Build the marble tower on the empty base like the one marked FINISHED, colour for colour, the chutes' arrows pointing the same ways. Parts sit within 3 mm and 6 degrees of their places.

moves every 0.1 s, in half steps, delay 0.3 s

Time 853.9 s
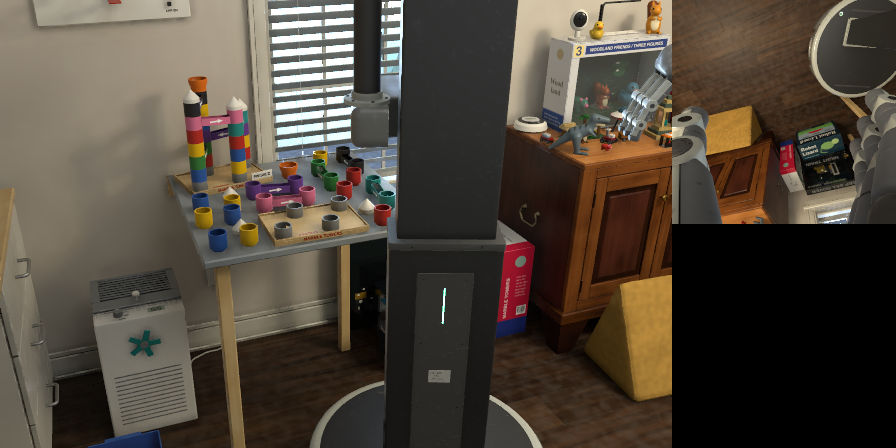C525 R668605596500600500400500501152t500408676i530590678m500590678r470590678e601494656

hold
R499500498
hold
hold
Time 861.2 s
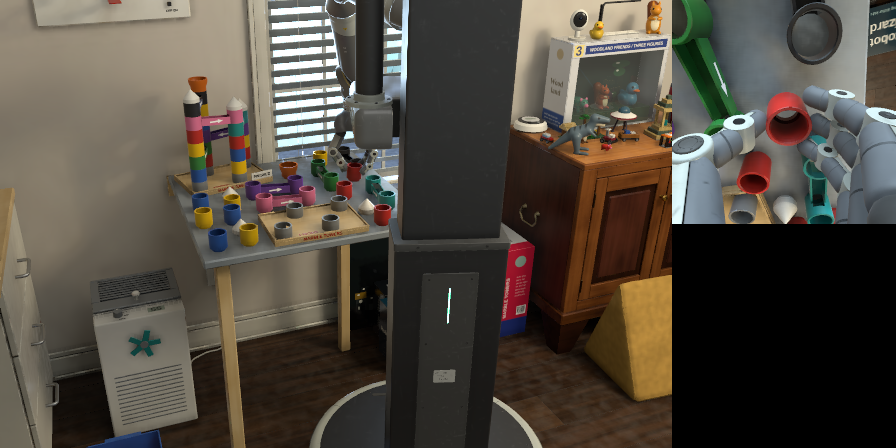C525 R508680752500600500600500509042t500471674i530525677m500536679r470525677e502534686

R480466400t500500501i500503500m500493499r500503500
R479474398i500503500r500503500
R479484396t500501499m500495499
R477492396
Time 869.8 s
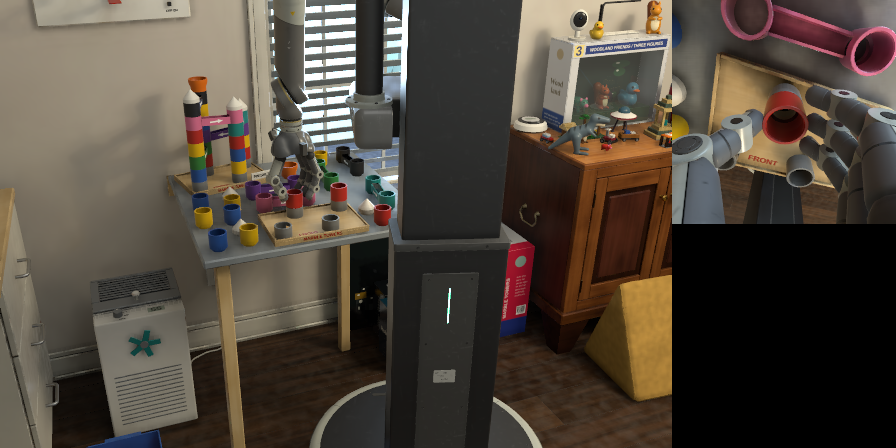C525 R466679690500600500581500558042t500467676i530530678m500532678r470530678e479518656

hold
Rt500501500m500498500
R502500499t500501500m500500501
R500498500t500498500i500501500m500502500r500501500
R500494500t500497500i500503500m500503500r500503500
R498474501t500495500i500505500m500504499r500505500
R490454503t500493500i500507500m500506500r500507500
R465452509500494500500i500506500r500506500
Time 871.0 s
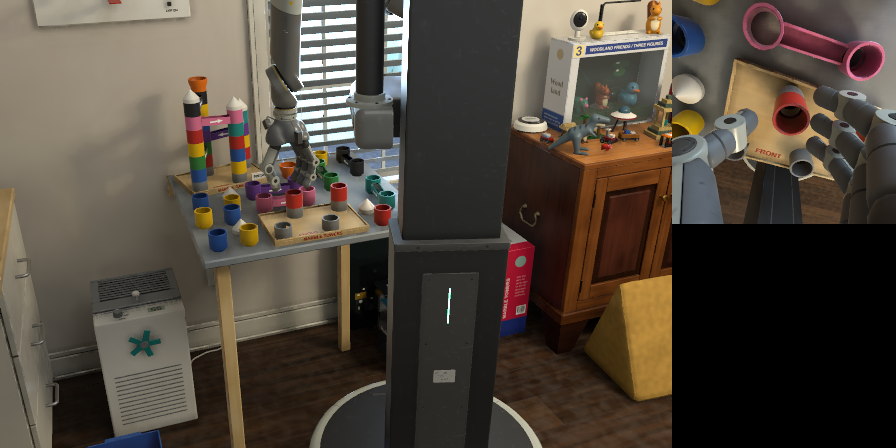C525 R459669692499600500578500562056t500459676i530538678m500539679r470538678e478513650

R396520529501470502500
R406526527501470502500
R419528523501472502500
R442526515501480502500
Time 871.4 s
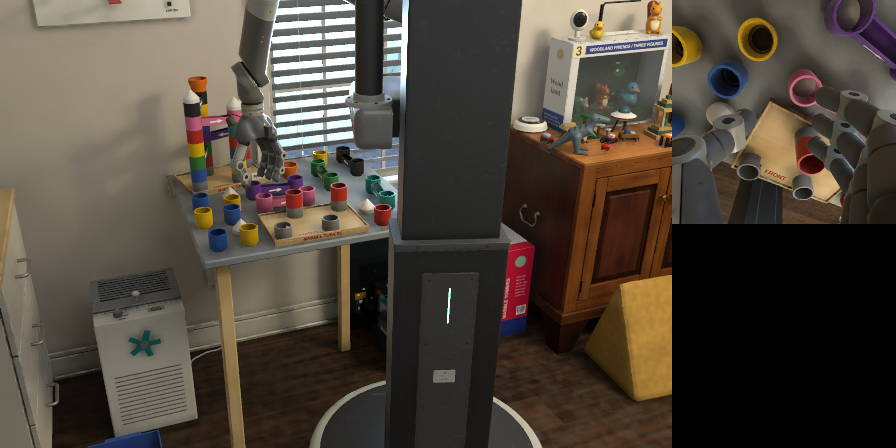C525 R436671698501600500563500578057t500459676i530539678m500540678r470539678e470525647

R464522512501490502500
R483512505501496502500
hold
hold
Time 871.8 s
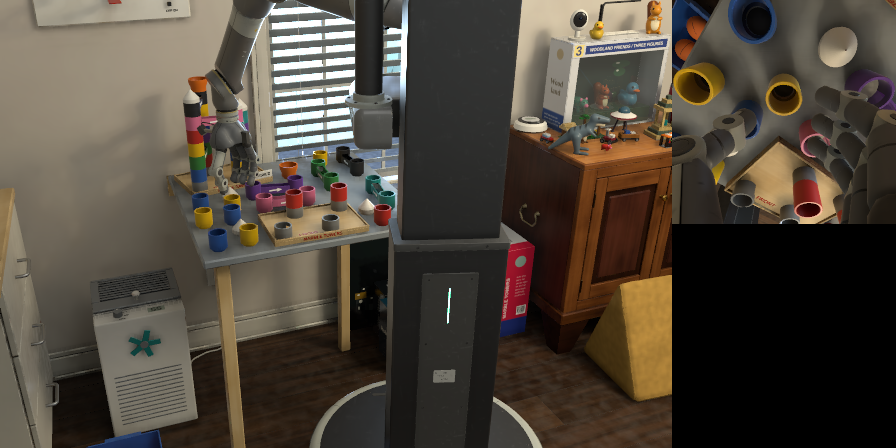C525 R422677702501600499550500587057t500459676i530539678m500540678r470539678e467537649

hold
R501514502
R502530501
R502536501
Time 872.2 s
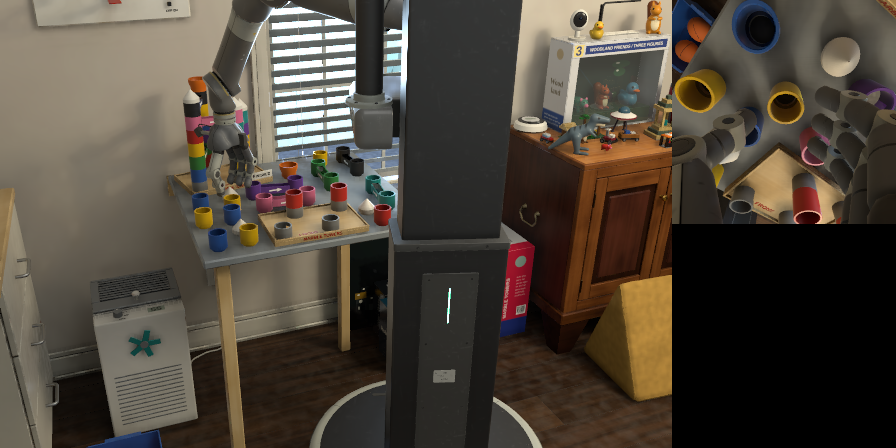C525 R421677702500600500550500587057t500459676i530539678m500540678r470539678e467537649

R501532502502500501500t500501500m500499500
R502528499t500504499i500498500m500498499r500498500
R500520500t500504500i500497500m500496500r500497500
R500514500t500505500i500495500m500495500r500495500
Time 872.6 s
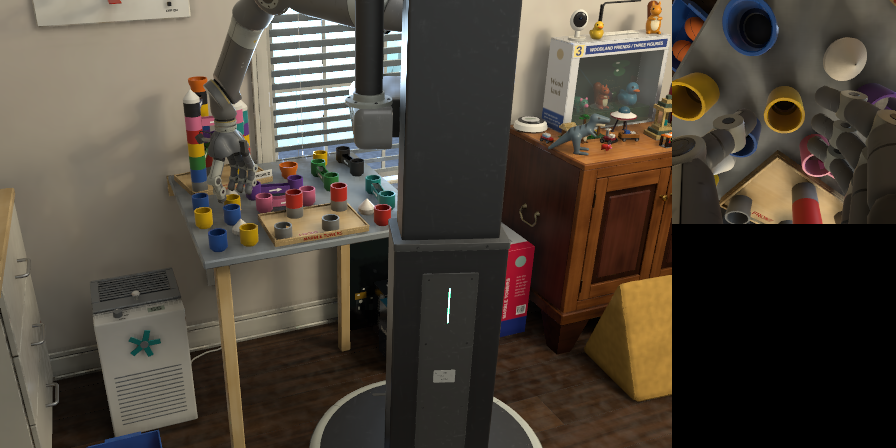C525 R422684702500600500550500587057t500459676i530539678m500540678r470539678e466543651

R500508500t500505500i500495500m500495500r500495500
Rt500505500i500495500m500495500r500495500
Rt500502500i500499500m500499500r500499500
Rt500508498i500496499m500496499r500496499
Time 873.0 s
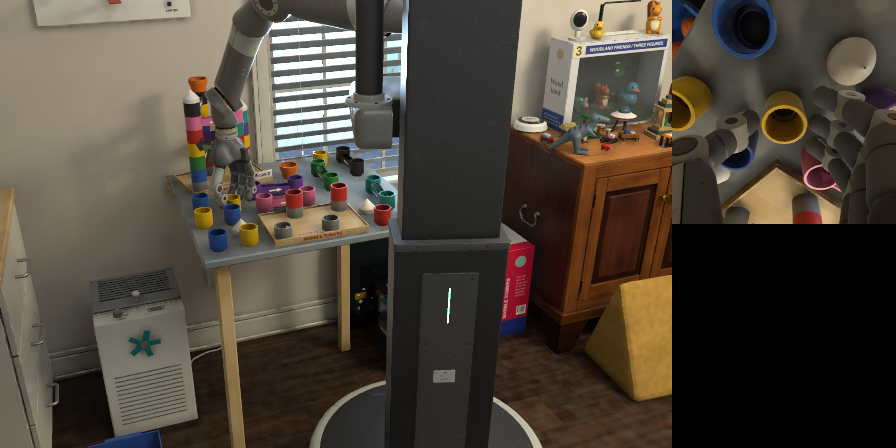C525 R422688702500600500550500587048t500464676i530535678m500535678r470535678e466546651

Rt500512497i500494499m500493499r500494499
R500496500t500512497
R504474499i500496499m500491498r500496499
R510448499500498500500t500506499i500498500m500491498r500498500
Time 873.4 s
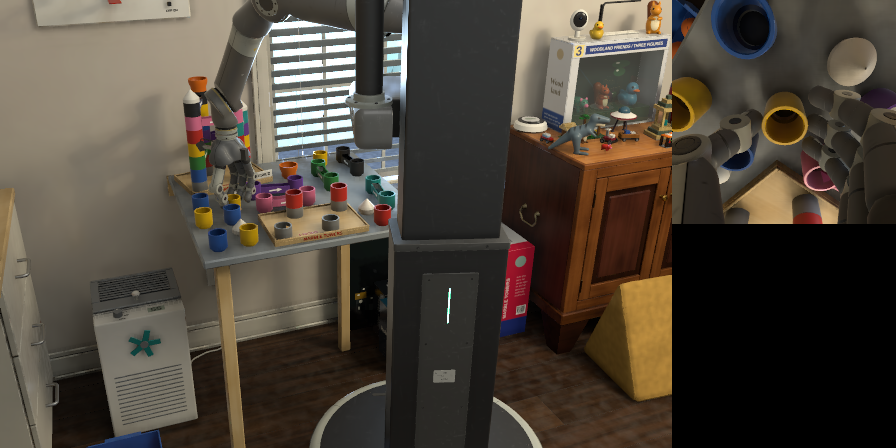C525 R422688702500600501550500587042t500468675i530530677m500533678r470530677e466546651

R533432500500494500500t500503499i500500501m500492498r500500501
R558428499500490500500t500501500i500501501m500493499r500501501
R579434500500482500500t500500501i500502501m500494499r500502501
R591446499498474499500i500502500r500502500
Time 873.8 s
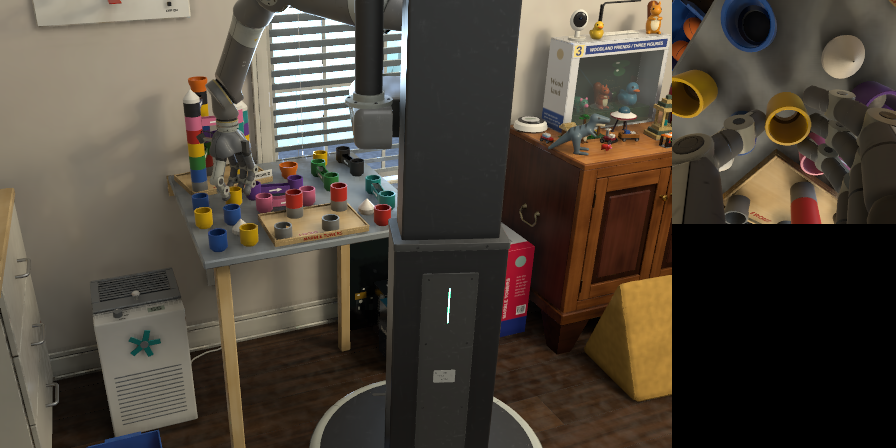C525 R425678702500600501548500588041t500470675i530527677m500535679r470527677e468536650

R597458497498470499500t500501500i500502500m500495499r500502500
R599464501499472498500t500501499i500502500r500502500
R601470498499472498500m500496499
R603476498499472498500
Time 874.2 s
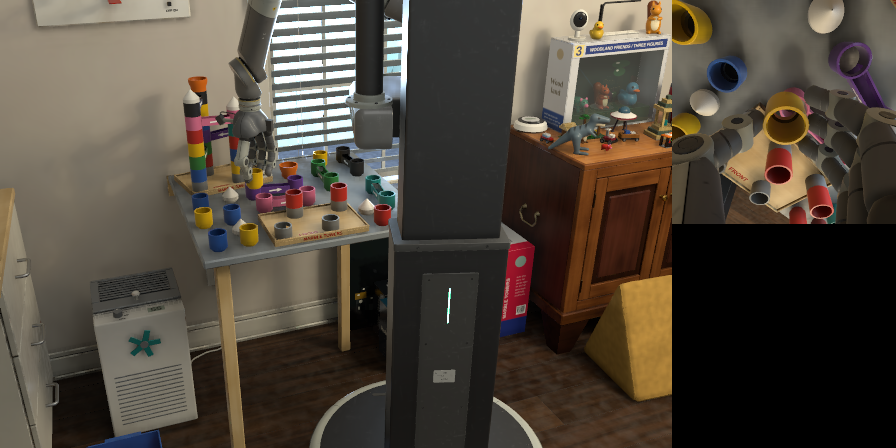C525 R444666702499600501532500595042t500468676i530529678m500533679r470529678e478517654

R605480499498472499500t500501500
R605484499498472499500t500502500m500496499
R605490499499472498500t500503500
R603494498499472498500
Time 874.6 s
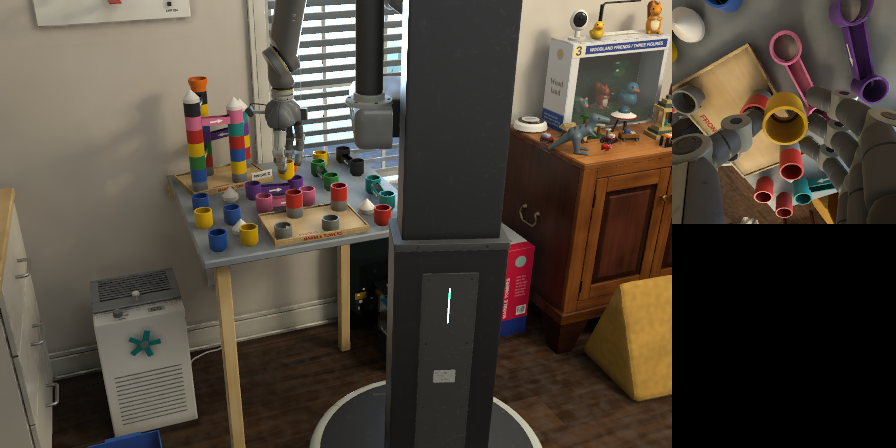C525 R466660701499600501510500599043t500467676i530530678m500533678r470530678e492505660

R593502498500474500500
R581508499500478500500
R556514500498486499500t500502499
R533518500498494499500
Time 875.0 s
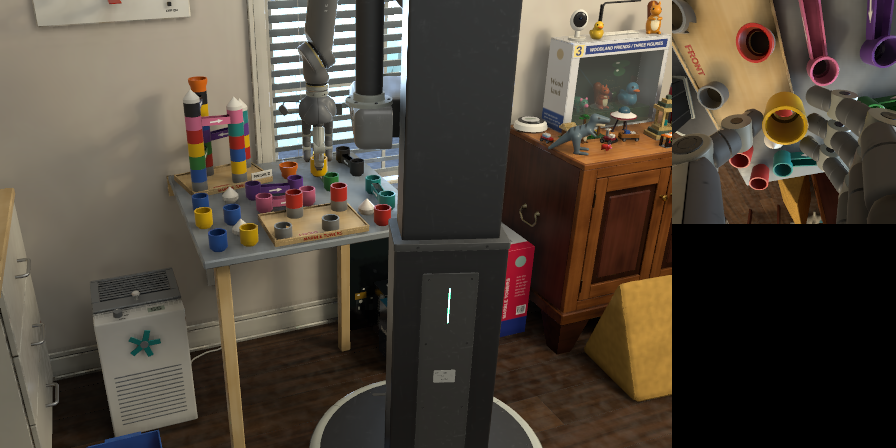C525 R488659701499600501489499599042t500467676i530530678m500533678r470530678e506499667

R515512500
Rt500501500m500497500
Rt500502500m500496499
Rt500503499
